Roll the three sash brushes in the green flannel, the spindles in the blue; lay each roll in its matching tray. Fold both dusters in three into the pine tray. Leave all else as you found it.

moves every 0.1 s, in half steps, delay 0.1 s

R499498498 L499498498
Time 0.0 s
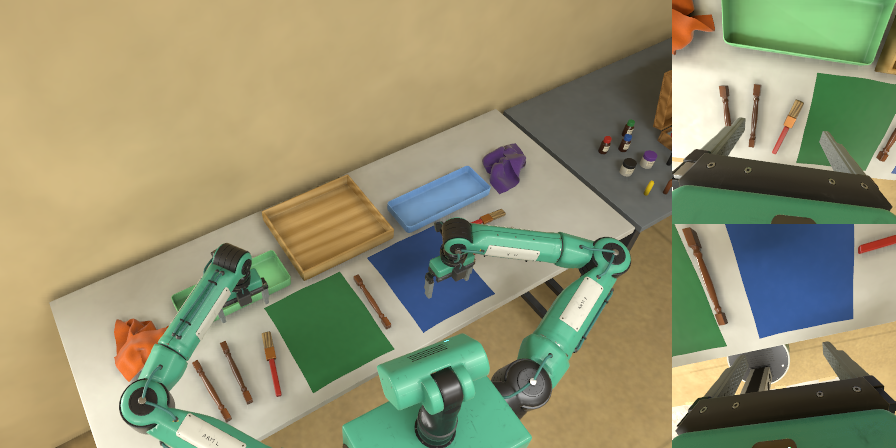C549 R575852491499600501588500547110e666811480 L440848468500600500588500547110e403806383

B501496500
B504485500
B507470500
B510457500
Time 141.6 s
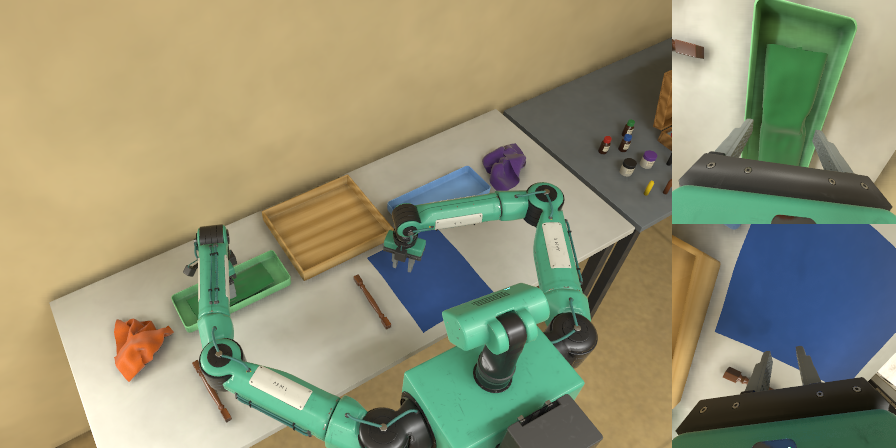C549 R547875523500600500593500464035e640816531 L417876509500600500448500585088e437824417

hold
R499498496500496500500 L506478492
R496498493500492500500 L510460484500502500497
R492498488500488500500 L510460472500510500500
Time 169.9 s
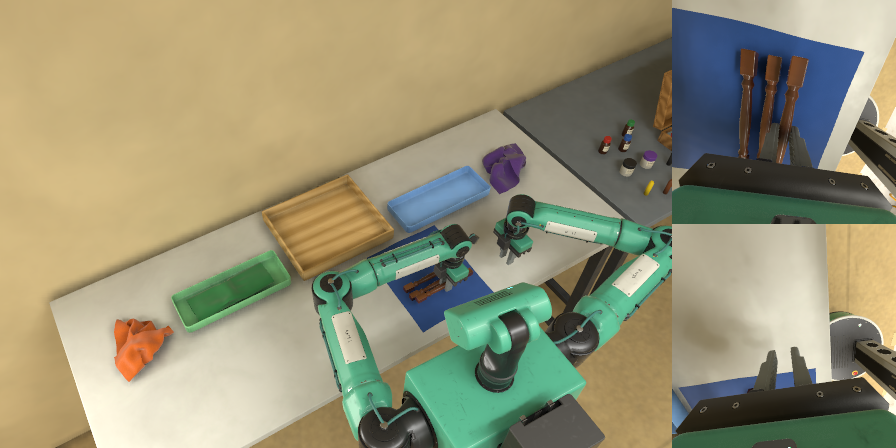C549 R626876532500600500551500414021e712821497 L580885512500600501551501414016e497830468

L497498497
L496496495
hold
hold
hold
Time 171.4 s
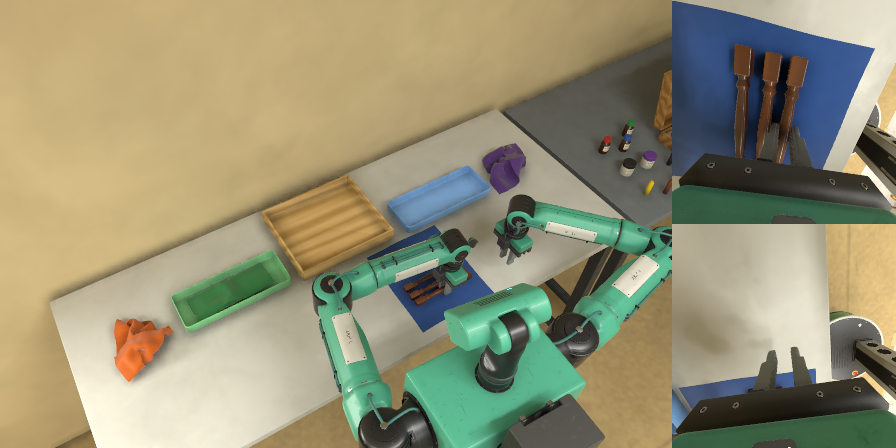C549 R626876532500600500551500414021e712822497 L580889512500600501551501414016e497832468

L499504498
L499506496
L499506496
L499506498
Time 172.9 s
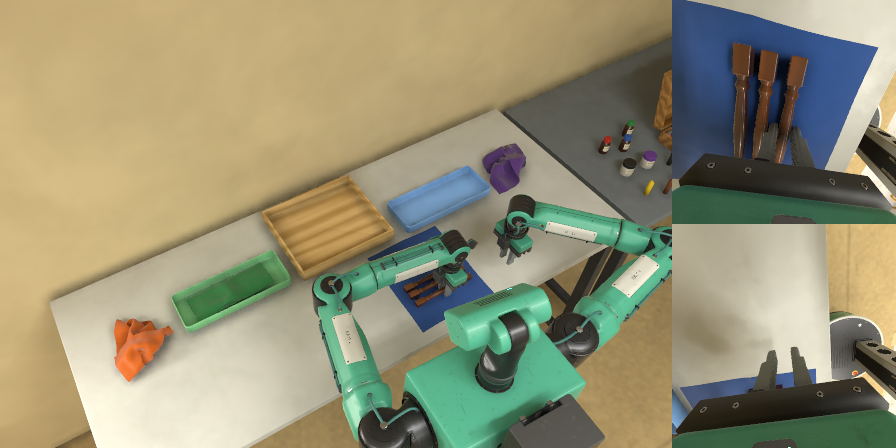C549 R626876532500600500551500414021e712822497 L580891512500600500551500414020e497833468

hold
L499492498
L499482498
L499472498
L499468498500500500518
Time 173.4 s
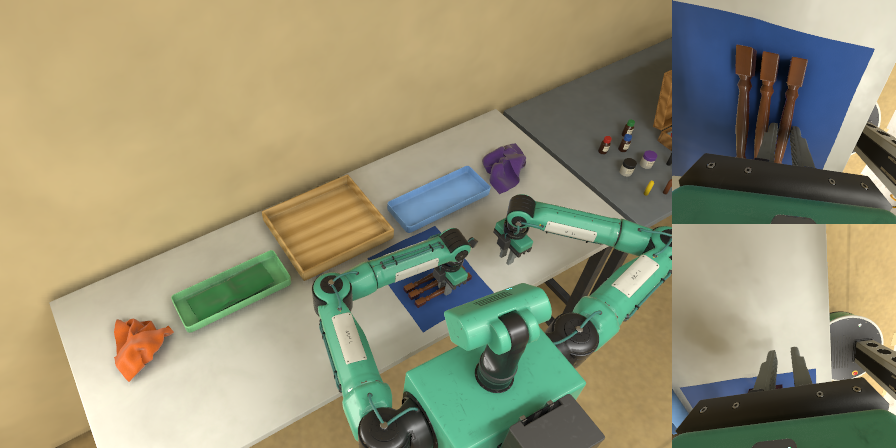C549 R626876532500600500551500414021e712822497 L580888512500600500551500414020e497831468

L497476503
L492488509500500500531
L491494511
L490496514500500500519
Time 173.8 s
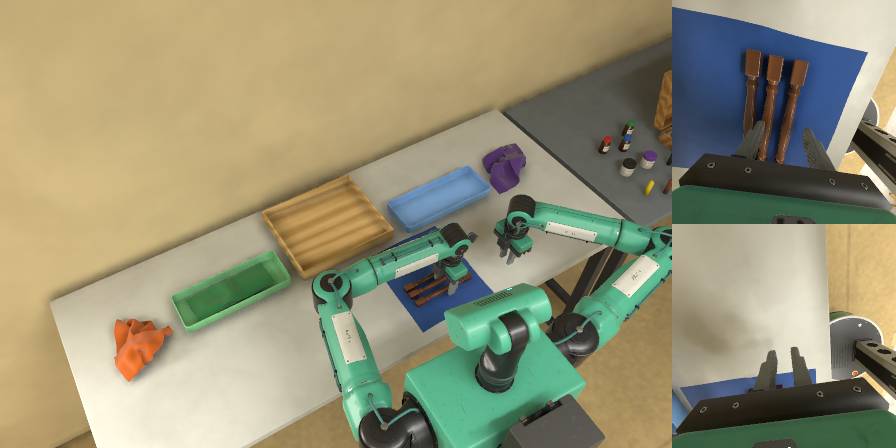C549 R626876532500600500551500414021e712822497 L578884514500600500551500414066e497830468

L490496514
L490498514500500500517
L491500513
L493504511
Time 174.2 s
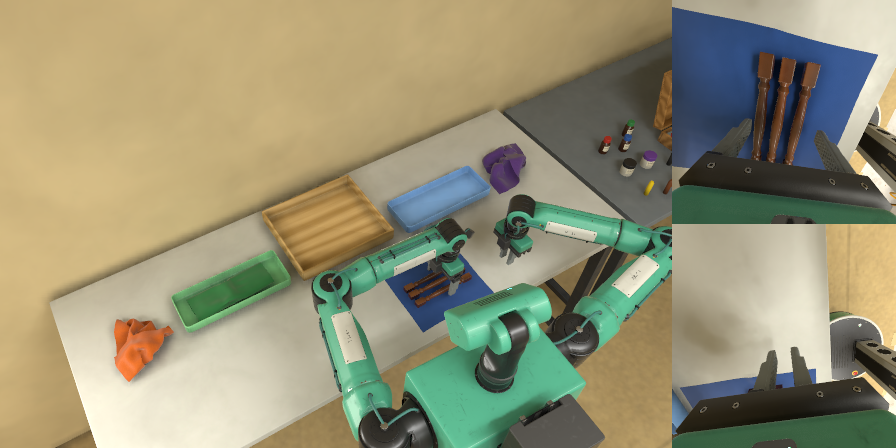C549 R626876532500600500551500414021e712822497 L577885517500600500551500414092e497830468

L495514506
L496524501
L498526499
L499518498502500499500
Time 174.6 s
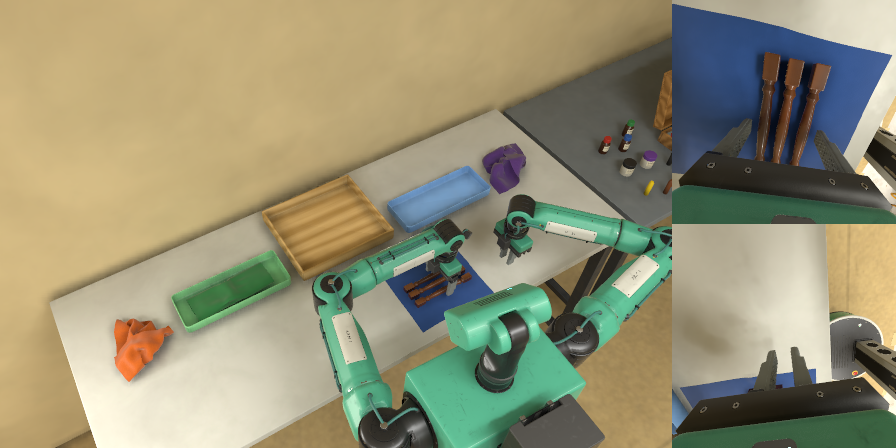C549 R626876532500600500551500414021e712822497 L576889518500600500551500414092e497832468

L499508498
hold
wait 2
L499498496500500500492
hold
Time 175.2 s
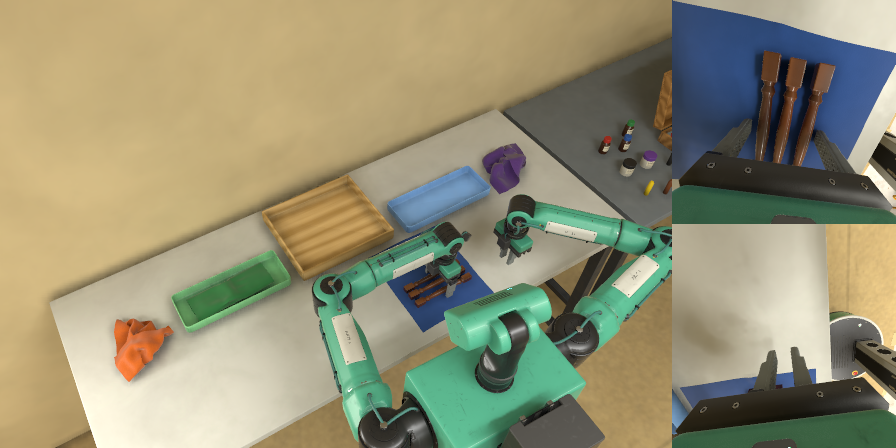C549 R626876532500600500551500414021e712822497 L576890518500600500551500414092e497833468

hold
hold
L499498498500500500493
hold
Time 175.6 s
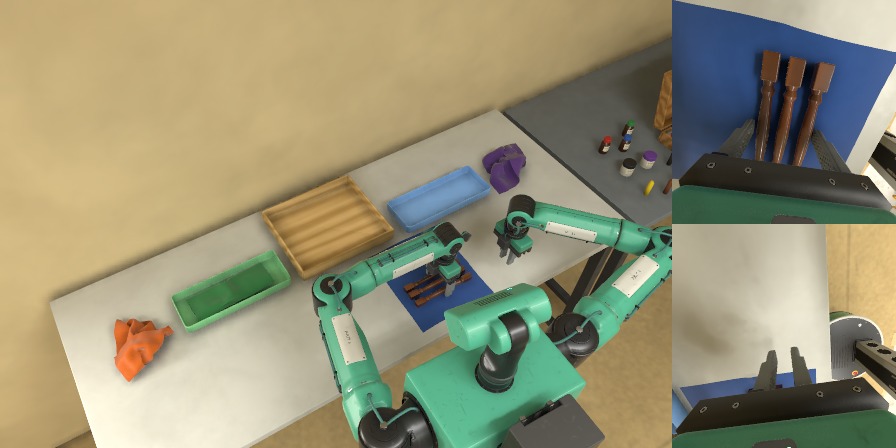C549 R626876532500600500551500414021e712822497 L576890518500600500551500414077e497833468

hold
hold
L499498498500500500493
hold
hold
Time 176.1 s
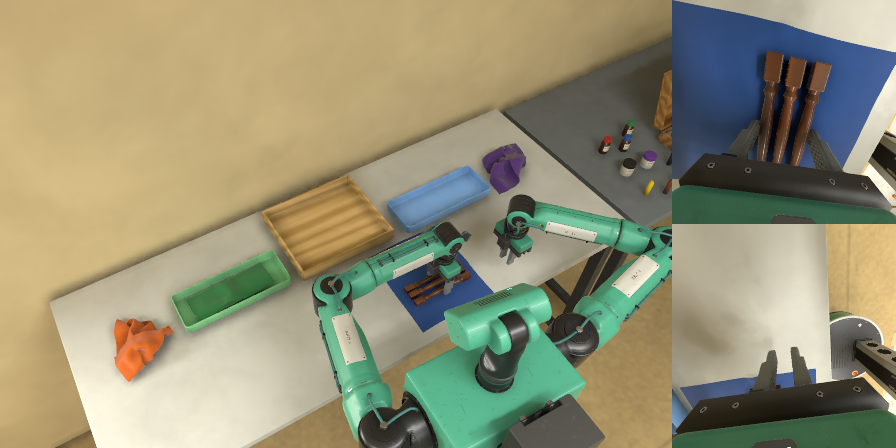C549 R626876532500600500551500414021e712822497 L576890518500600500551500414070e497833468

hold
L499498496502500499494
hold
L499498496500500500500
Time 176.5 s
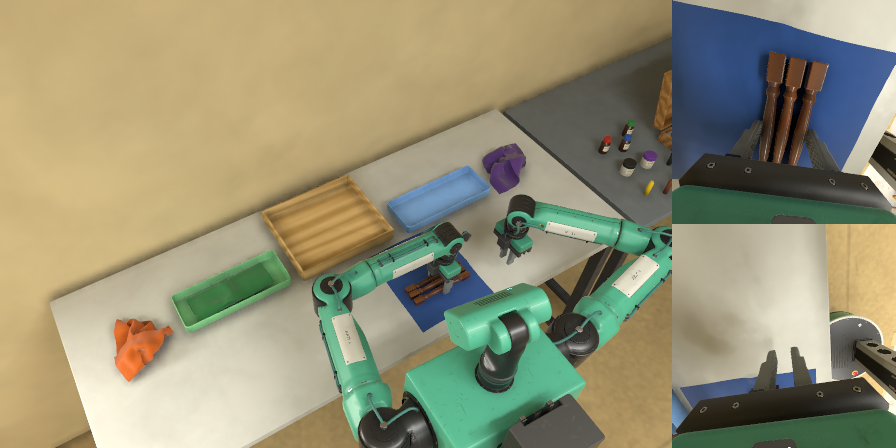C549 R626876532500600500551500414021e712822497 L576890518500600501551501414064e497833468

hold
L499498498500500500494
hold
hold
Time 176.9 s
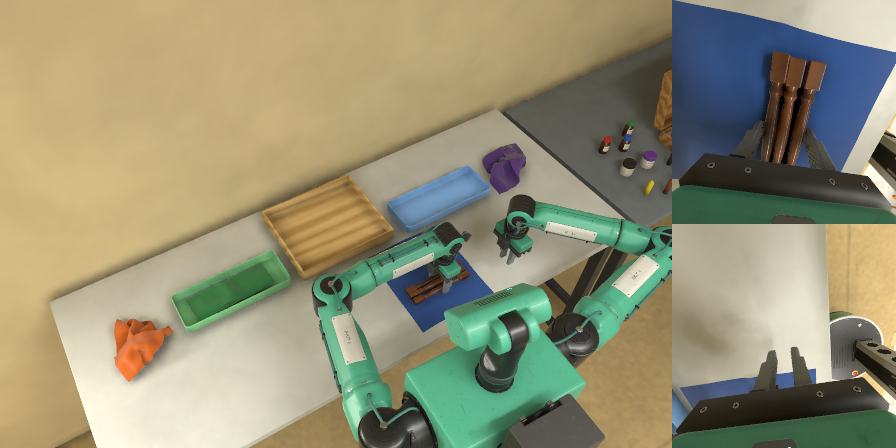C549 R626876532500600500551500414021e712822497 L576890518500600500551500414058e497833468

hold
L499498498500500500495
hold
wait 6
L499498496500500500509
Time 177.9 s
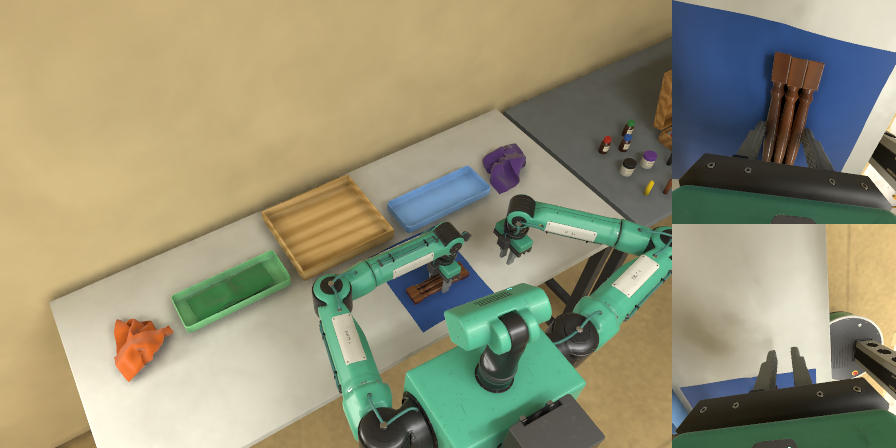C549 R626876532500600500551500414021e712822497 L576890518500600500551500414054e497833468

hold
L499498498
hold
hold
hold
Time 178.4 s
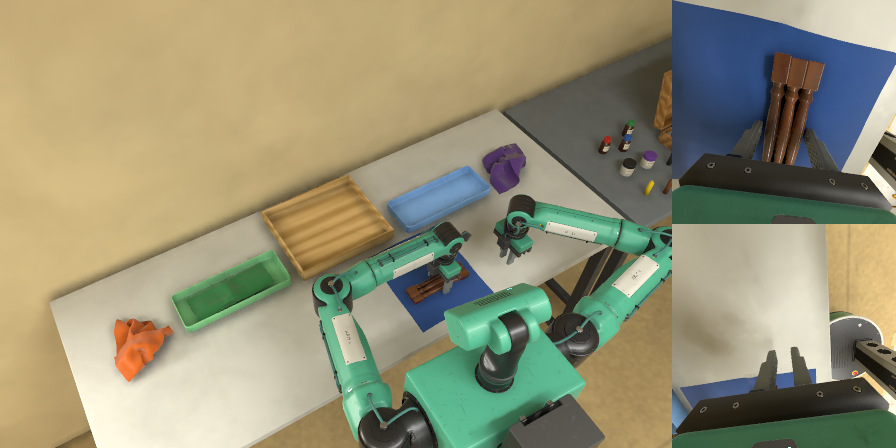C549 R626876532500600500551500414021e712822497 L576890518500600500551500414063e497833468

R494498494 L499482496
R485500486 L498466494500500500493
R475502472 L493460477e484474496
R467504462 L487462456502500499483
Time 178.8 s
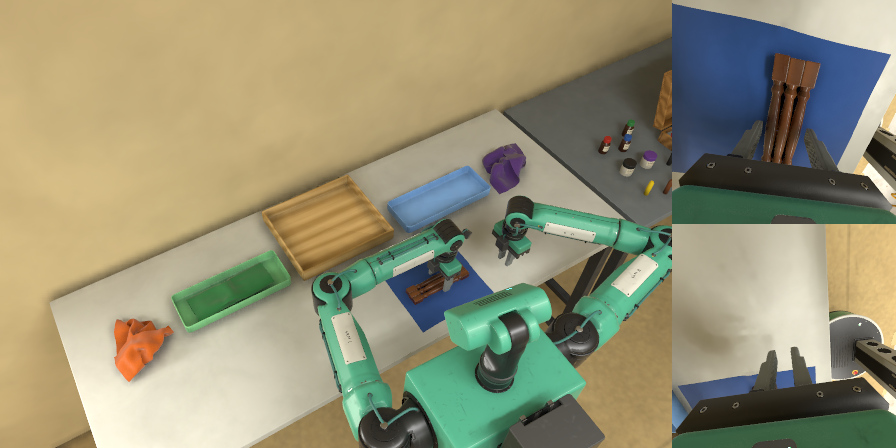C549 R623877528499600500551500414021e711822498 L575884515500600500551500414046e496830468

R464504457 L481474439
R463506455 L480488429500500500491
R463506455 L479496425
R463506455 L477496425498500501489
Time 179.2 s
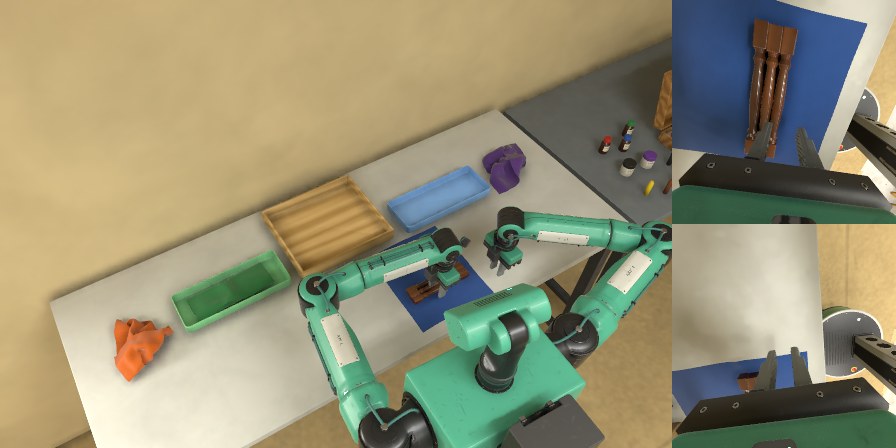C549 R615878519500600500551500414021e707822503 L571882501500600501551501414026e487829464

R463506455 L477496425
R466508456 L478498427500500500495
R472506463 L483498438
R481502472 L488498455
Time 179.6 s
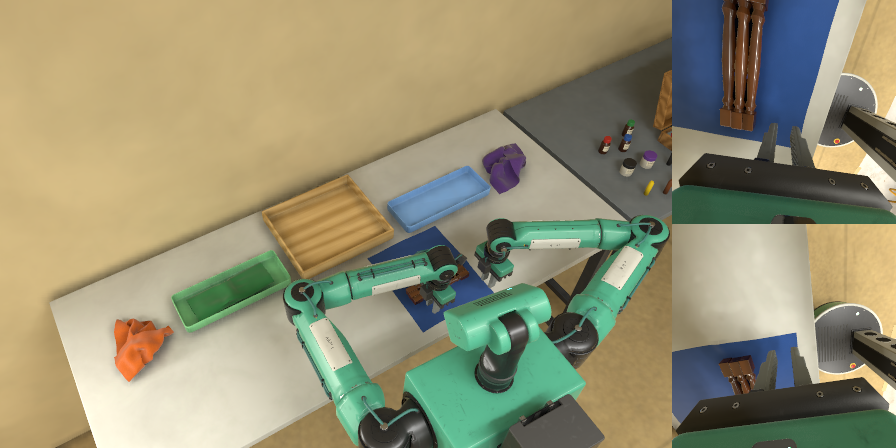C549 R609880512500600500551501414021e701822508 L567881488500600501551501414020e479829460

R489500485e488494510 L494498475
hold
hold
L499500498
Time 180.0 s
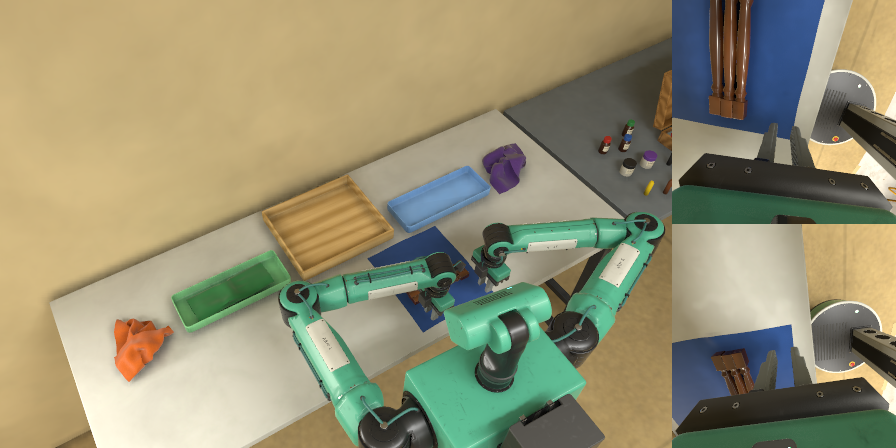C549 R607880510499600500551500414021e700821509 L567881486500600501551501414020e477829460

hold
hold
hold
R498498499
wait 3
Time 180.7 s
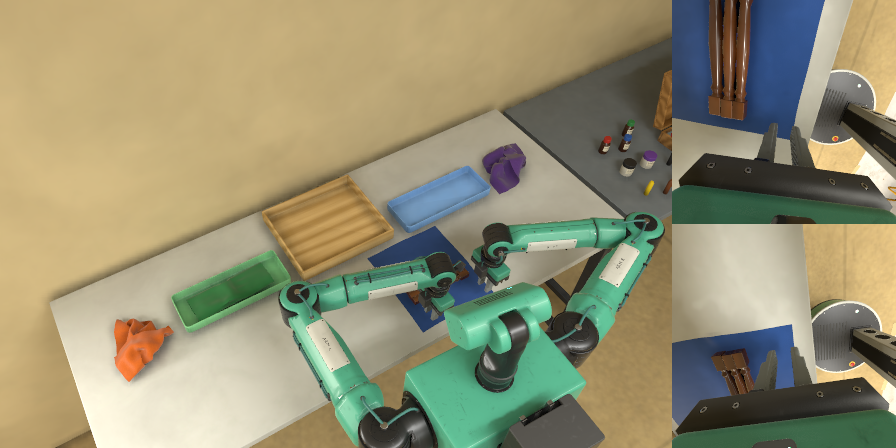C549 R607880510499600500551500414021e700821509 L567881486500600501551501414020e477829460

R502514493499502498500 L500516494
R504532493499504498500 L503534489499498498500
R502542493 L503544491
R501538496502502499500 L500540494500498500500
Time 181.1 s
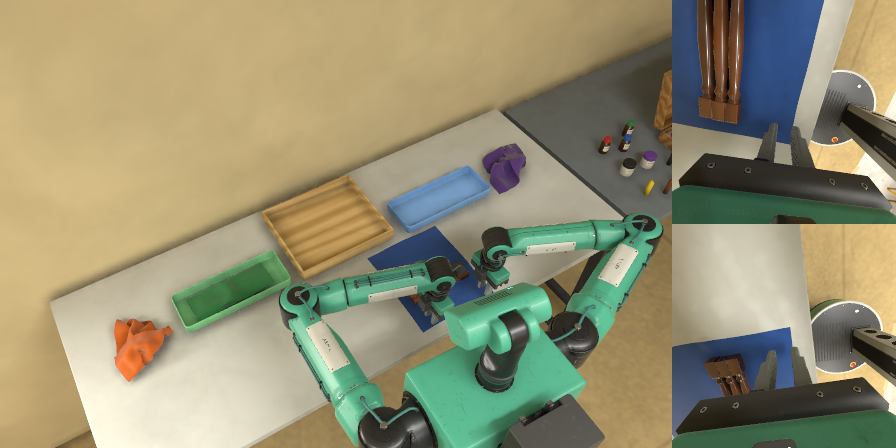C549 R608887509500600500549500413021e700823509 L567889484500600500552500415020e477833459

R501524496 L498524494
L499506496
hold
hold
